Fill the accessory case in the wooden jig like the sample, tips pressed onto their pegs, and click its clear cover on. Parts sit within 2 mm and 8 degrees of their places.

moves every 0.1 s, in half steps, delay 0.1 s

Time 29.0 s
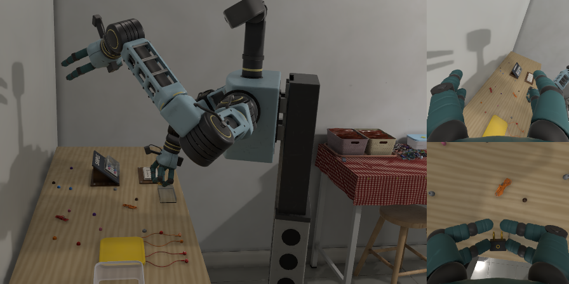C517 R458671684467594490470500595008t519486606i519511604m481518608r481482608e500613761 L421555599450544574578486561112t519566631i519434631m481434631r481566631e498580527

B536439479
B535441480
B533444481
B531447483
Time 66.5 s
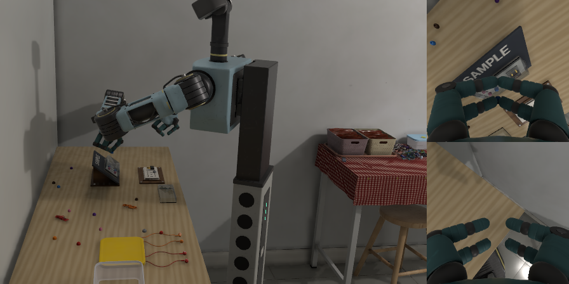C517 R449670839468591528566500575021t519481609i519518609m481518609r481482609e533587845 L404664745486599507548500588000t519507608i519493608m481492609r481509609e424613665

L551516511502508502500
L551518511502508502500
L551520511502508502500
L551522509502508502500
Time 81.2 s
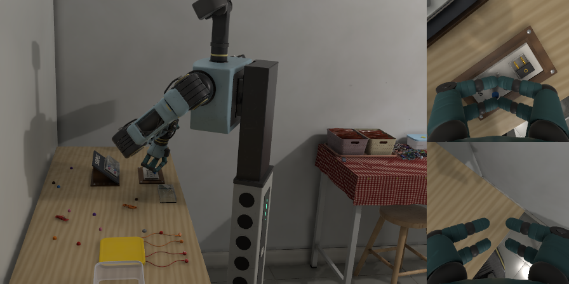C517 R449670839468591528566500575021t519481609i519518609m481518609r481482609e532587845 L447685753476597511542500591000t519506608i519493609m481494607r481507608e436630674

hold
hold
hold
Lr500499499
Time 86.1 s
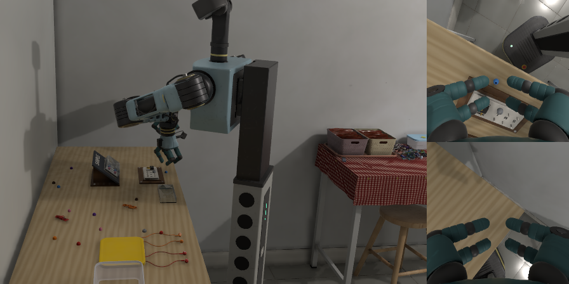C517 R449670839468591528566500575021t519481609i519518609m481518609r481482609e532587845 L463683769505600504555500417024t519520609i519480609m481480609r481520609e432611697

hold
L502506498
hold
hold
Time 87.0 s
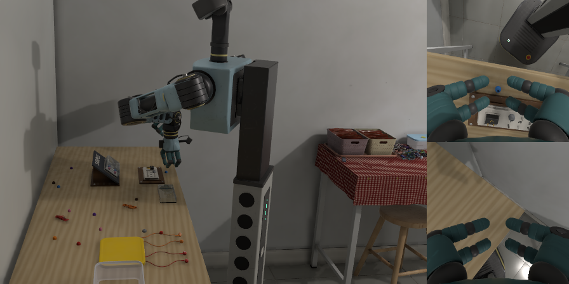C517 R449670839468591528566500575021t519481609i519518609m481518609r481482609e532587845 L465686770503600501534500406024t519520609i519480609m481480609r481520609e434611701

L507522497
L507526497
L504526499
L502522498
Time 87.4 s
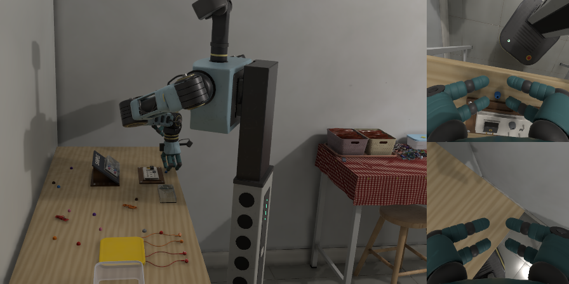C517 R449670839468591528566500575021t519481609i519518609m481518609r481482609e532587845 L465689770503600501534500406024t519520609i519480609m481480609r481520609e435612701

L500518498
hold
hold
hold
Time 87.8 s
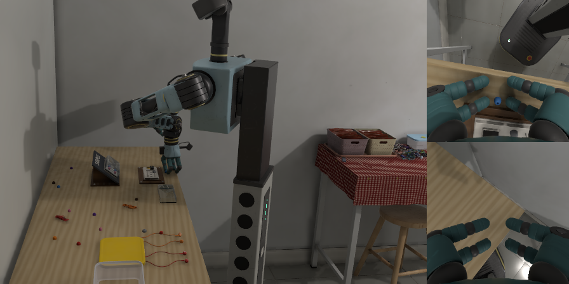C517 R449670839468591528566500575021t519481609i519518609m481518609r481482609e532587845 L465692770503600501534500406024t519520609i519480609m481480609r481520609e436614702

L500498498
L500494498
hold
hold
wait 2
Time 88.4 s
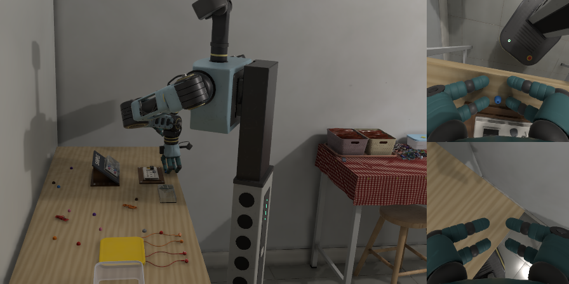C517 R449670839468591528566500575021t519481609i519518609m481518609r481482609e532587845 L465692770503600501534500406024t519520609i519480609m481480609r481520609e436613701

Lt500495500i500505500m500505500r500495500
hold
Lt500495500i500505500m500505500r500495500
Lt500495500i500505500m500505500r500495500
Lt500495500i500505500m500505500r500495500
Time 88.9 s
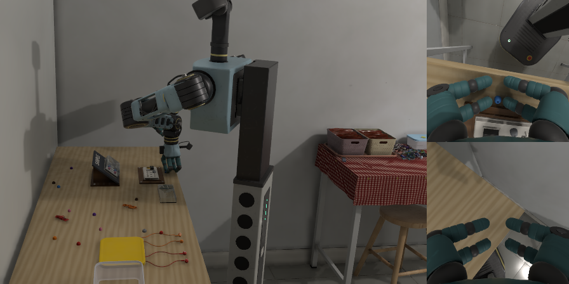C517 R449670839468591528566500575021t519481609i519518609m481518609r481482609e532587845 L465692770503600501534500406014t519515609i519485609m481484609r481515609e436613701

Lt500495500i500505500m500505500r500495500
Lt500495500i500505500m500505500r500495500
Lt500495500i500505500m500505500r500495500
Lt500495500i500505500m500505500r500495500
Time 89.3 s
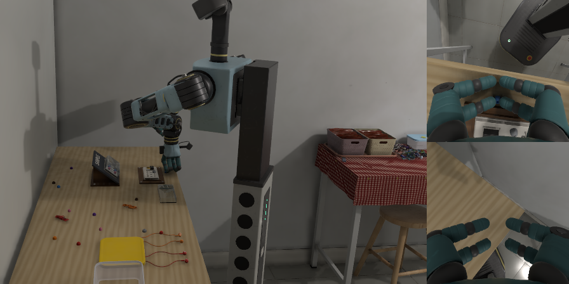C517 R449670839468591528566500575021t519481609i519518609m481518609r481482609e532587845 L465692770503600501534500406002t519508609i519491609m481490609r481509609e436613702

Li500504500m500505500r500495500
Lt500498498i500503498m500503498r500497498
Lt500498498i500504497m500503498r500497498
Lt500497498
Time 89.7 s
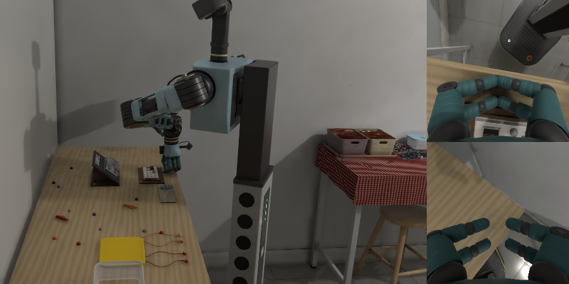C517 R449670839468591528566500575021t519481609i519518609m481518609r481482609e532587845 L465692770503600501534500406000t519506609i519493610m481493610r481506609e436613702

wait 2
L501492496t500500499i500502498m500501498r500499498
L501484496t500506499i500495499m500495499r500505499
L500474498t500513500i500488500m500489500r500512500
L500470498t500513500i500487500m500487500r500513500
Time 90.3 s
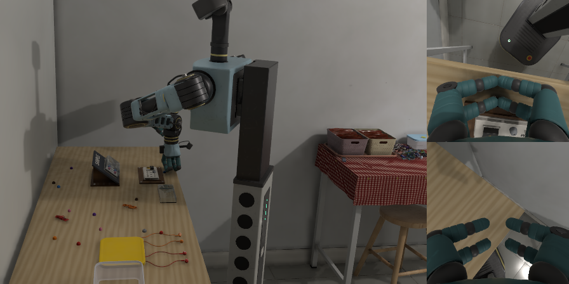C517 R449670839468591528566500575021t519481609i519518609m481518609r481482609e532587845 L465691770503600501534500406000t519507609i519493609m481493609r481507609e436613701

L500472498t500510500
L500478498t500504500m500495500r500505500
hold
hold
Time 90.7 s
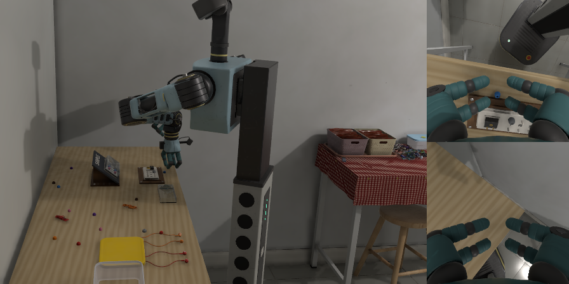C517 R449670839468591528566500575021t519481609i519518609m481518609r481482609e532587845 L465686770503600501534500406024t519520609i519480609m481481609r481519609e434611701

hold
L501498496
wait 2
L498504498e503510497
L495510497
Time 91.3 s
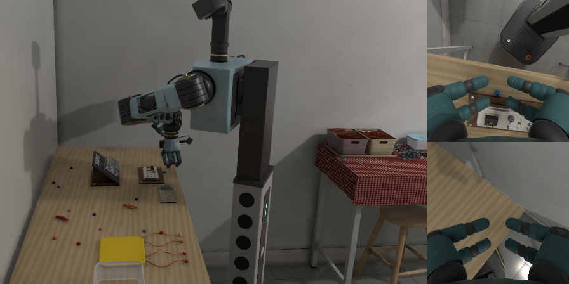C517 R449670839468591528566500575021t519481609i519518609m481518609r481482609e532587845 L465686770503600501534500406024t519520609i519480609m481480609r481520609e434610701

L493520494
L493524494
L495526495
L498524498
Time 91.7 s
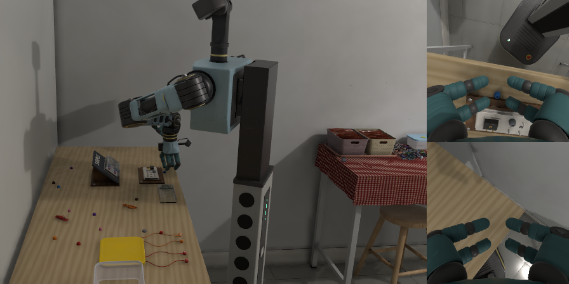C517 R449670839468591528566500575021t519481609i519518609m481518609r481482609e533588845 L464689769503600501534500406024t519520609i519480609m481480609r481520609e435612700

L502520498
L502514498
L500508498
hold
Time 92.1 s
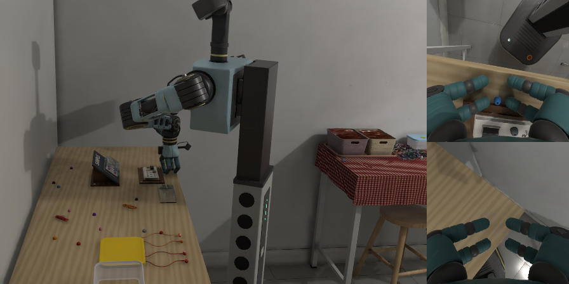C517 R449670839468591528566500575021t519481609i519518609m481518609r481482609e533588845 L464692769503600501534500406024t519520609i519480609m481480609r481520609e436614700

hold
L499496496
L498494498
hold
L500496498
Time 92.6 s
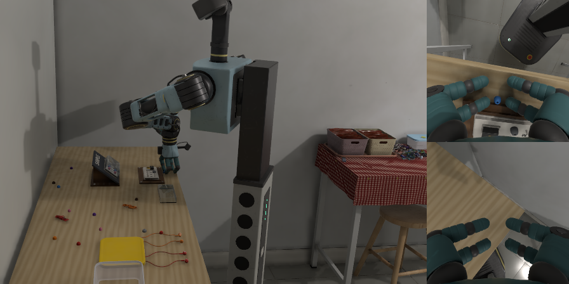C517 R449670839468591528566500575021t519481609i519518609m481518609r481482609e532588845 L463692769503600501534500406024t519520609i519480609m481480609r481520609e435614700

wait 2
Lt500495500i500505500m500505500r500495500
hold
Lt500495500i500505500
Lt500495500i500505500m500505500r500495500
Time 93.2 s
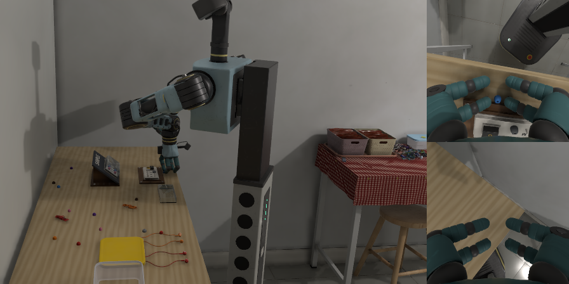C517 R449670839468591528566500575021t519481609i519518609m481518609r481482609e533588845 L463692769503600501534500406018t519517609i519483609m481483609r481517609e435614700

Lt500495500i500505500m500505500r500495500
Lt500495500i500505500m500505500r500495500
Lt500495500i500505500m500505500r500495500
Lt500495500i500505500m500505500r500495500
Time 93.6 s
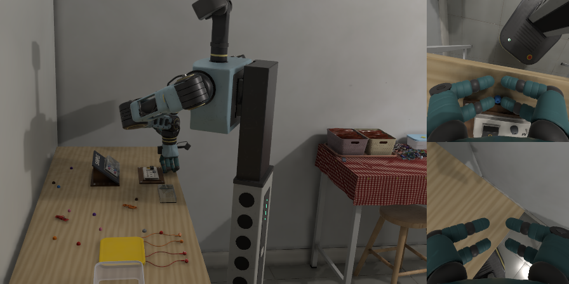C517 R449670839468591528566500575021t519481609i519518609m481518609r481482609e533588845 L463692769503600501534500406007t519511609i519488609m481489609r481511609e435614700

Lt500495500i500505500m500505500r500495500
Lt500496500i500505500m500499500r500501500
Lt500500499i500501498m500502498r500498498
Li500501498
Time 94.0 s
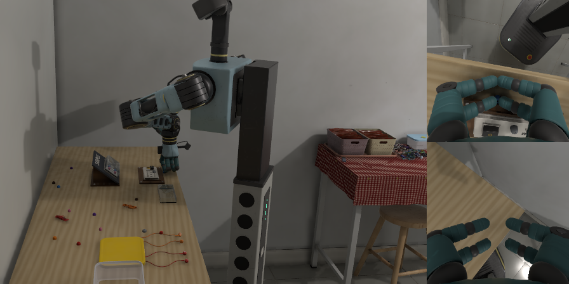C517 R449670839468591528566500575021t519481609i519518609m481518609r481482609e532588845 L463692769503600501534500406000t519506610i519493610m481491609r481509609e435614700

Lt500500498m500503498r500497498
hold
Lt500498499i500503498m500504498r500496498
Lt500499500i500501499m500502499r500498499
hold
Lt500503500i500498500m500499499r500501499
Lt500508501i500493501m500494500r500505500
Lt500511500i500490500m500491500r500509500
hold
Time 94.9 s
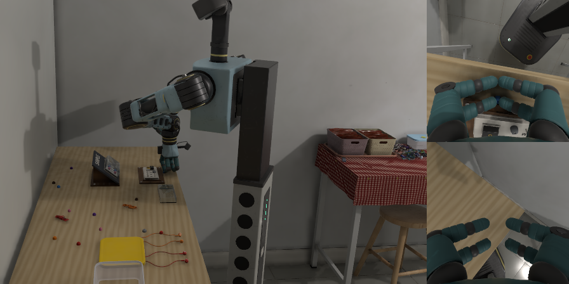C517 R449670839468591528566500575021t519481609i519518609m481518609r481482609e533588845 L463692769503600501534500406002t519509609i519491609m481490609r481510609e435614700

Lt500505500i500494500
hold
hold
hold
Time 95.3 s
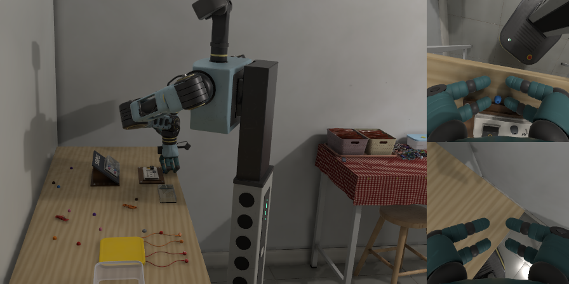C517 R449670839468591528566500575021t519481609i519518609m481518609r481482609e533588845 L463692769503600501534500406020t519518609i519482609m481482609r481518609e435614700

hold
Lt500495500i500505500m500505500r500495500
hold
Lt500495500i500505500m500505500r500495500
Lt500495500i500505500m500505500r500495500
Lt500495500i500505500m500505500r500495500
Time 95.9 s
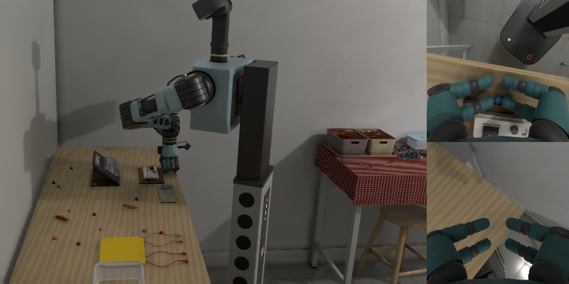C517 R449670839468591528566500575021t519481609i519518609m481518609r481482609e533588845 L463692769503600501534500406010t519513609i519487609m481487609r481513609e435614700

Lt500495500i500505500m500505500r500495500
Lt500495500i500505500m500505500r500495500
Lt500495500i500505500m500500501r500500501
Lt500500499i500500499m500501499r500499499
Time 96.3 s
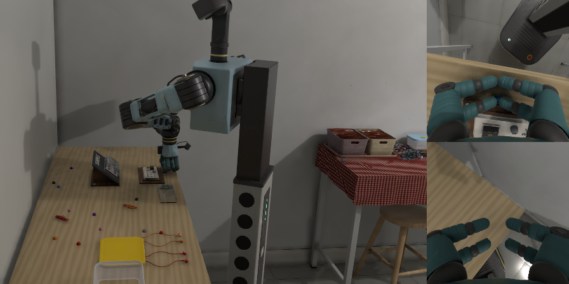C517 R449670839468591528566500575021t519481609i519518609m481518609r481482609e533588845 L463692769503600501534500406000t519507609i519492609m481491610r481509610e435614700

Lt500500498i500502498m500504497r500496497
Li500501498m500503498r500497498
Lt500499499i500502498m500504497r500496497
Li500502498
Li500501499m500502498r500498498
hold
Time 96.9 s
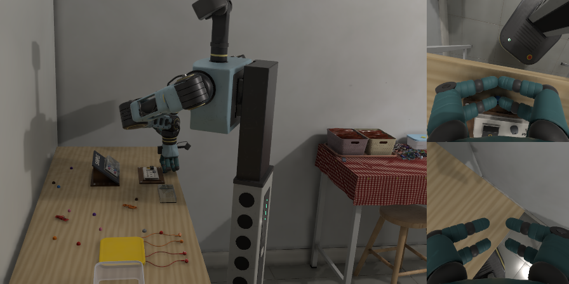C517 R449670839468591528566500575021t519481609i519518609m481518609r481482609e532588845 L463692769503600501534500406000t519507608i519493608m481491609r481509609e435614700

L500496498
L500494498
L501488496
L499484494502496498500
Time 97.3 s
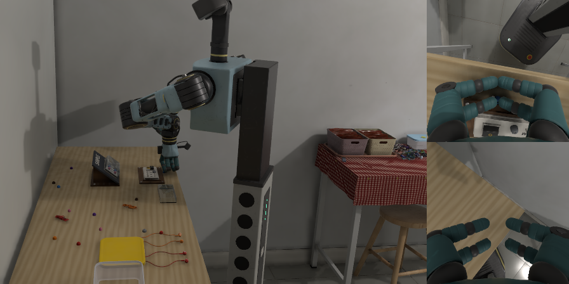C517 R449670839468591528566500575021t519481609i519518609m481518609r481482609e533588845 L463691769503600501534500406000t519506608i519493608m481491609r481509609e435614700

L496478491503490495500
L493476486504482491500
L488472481505474485500
L485470476508468483500
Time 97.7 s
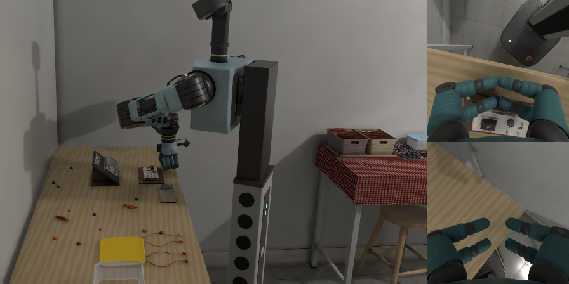C517 R449670839468591528566500575021t519481609i519518609m481518609r481482609e533588845 L463688768505600503539500408000t519506608i519493608m481491609r481509609e433613698

L481470473510462482500
L482474471510462482500
L482478471512462482500
L482482471512462482500
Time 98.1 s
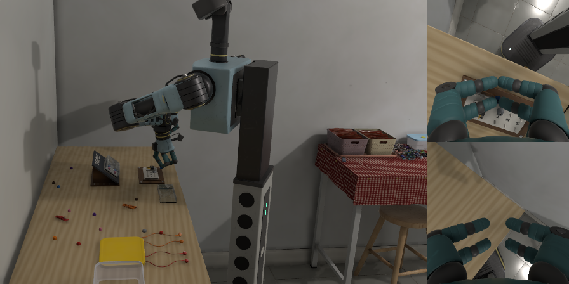C517 R449670839468591528566501575021t519481609i519518609m481518609r481482609e533588845 L460684764514599510556501417000t519506608i519493608m481491609r481509609e428613688

L480486471514460483500
L478492471516460485500
L478496471516462485500
L480498471515464487500
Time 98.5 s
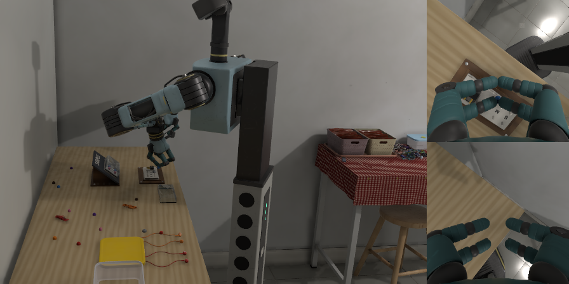C517 R449670839468591528566501575021t519481609i519518609m481518609r481482609e533588845 L457681760520596522573500432000t519506608i519493608m481491609r481509609e425614676

L481502473515468489500
L484506478512472490500
L489508483510480494500
L494508489507488497500
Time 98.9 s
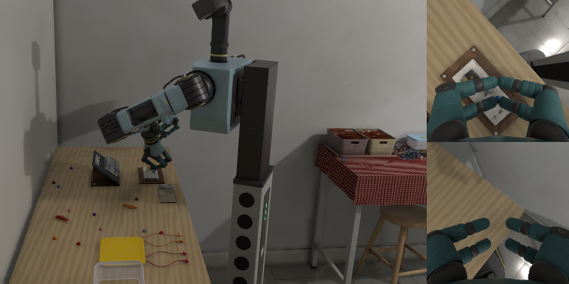C517 R449670839468591528566500575021t519481609i519518609m481518609r481482609e533587845 L453681756521592534585500448000t519506608i519493608m481491609r481509609e425616664

L499504494504494499500
hold
hold
hold
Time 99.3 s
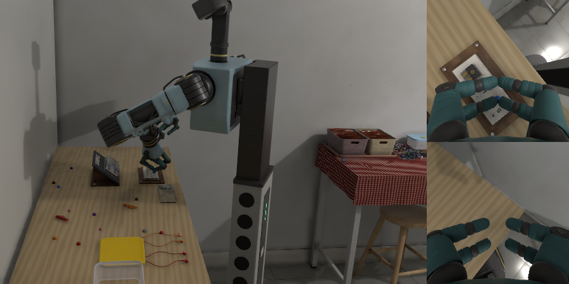C517 R449670839468591528566500575021t519481609i519518609m481518609r481482609e533588845 L453682755520591538588500453000t519506608i519493608m481491609r481509609e426617661

L500502498
L500506500
hold
hold
hold
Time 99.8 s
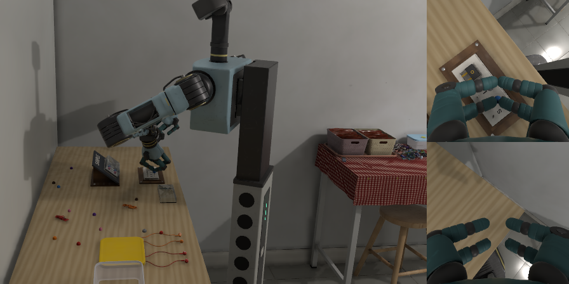C517 R449670839468591528566500575021t519481609i519518609m481518609r481482609e533588845 L452683755520590538588500453000t519506608i519493608m481491609r481509609e426618661

hold
L501500496
L501502496
L503504497
L502508498
L502510500
